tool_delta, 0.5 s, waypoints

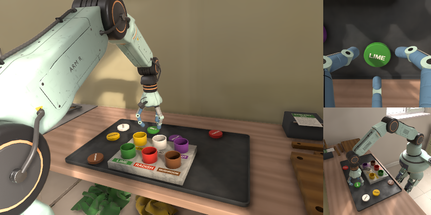R -59 377 818, 0 100 0, -61 0 79, 70, tips 0 -43 147, 37 22 146, -37 21 147. Base. Camera 1267, -2 35 94, 100 5 0

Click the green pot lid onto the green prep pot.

R500500527500500500501t500499500i501501500m499500500 B500500500
